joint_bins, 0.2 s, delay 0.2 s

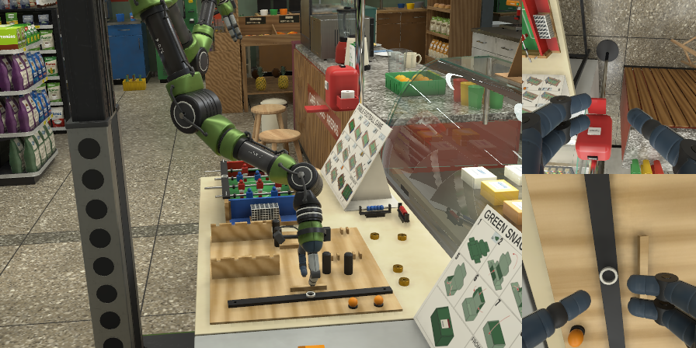R joints 37 17 55 -39 -53 -110, 447 -568 853, -1 1 -100, -2 100 1, 31, tips 0 -25 130, 12 24 131, -12 23 131. L joints 64 27 120 0 -103 -150, 347 667 1304, 35 -3 -94, 6 100 -1, 35, tips 0 27 145, 12 -26 147, -12 -26 146. Torso joints 823. Base. Camera 251 -1919 1559, 6 95 -31, 100 -8 -4

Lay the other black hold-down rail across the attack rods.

128 127 129 128 128 128 63 128 128 128 128 128 128 128 128 128 128 128 128 128 128 128 72 128 128 128 128 128 128 128 128 128 128 128 128 128
